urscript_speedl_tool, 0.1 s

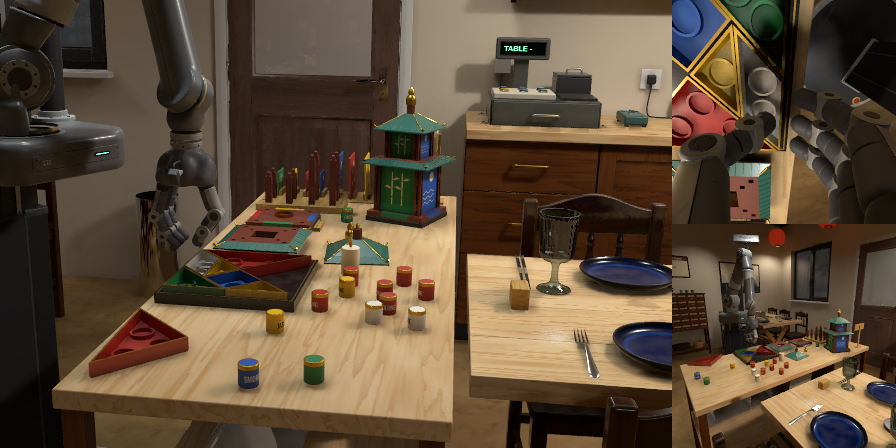R -282 432 1550, -1 100 2, -99 -2 14, 15, tips 0 -21 176, 30 18 178, 0 18 177, -30 18 178. Base. Camera 515, 0 25 97, 100 -2 0

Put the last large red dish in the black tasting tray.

speedl(in_tool([0.236, -0.002, -0.038, 0.04, 0.01, -0.10]), a=5)
rq_move(226)
set_thumb([0.000, 0.000, 0.000])
set_index([0.000, 0.000, 0.000])
set_middle([0.000, 0.000, 0.000])
set_ring([0.000, 0.000, 0.000])
set_base([0.000, 0.000, 0.00])
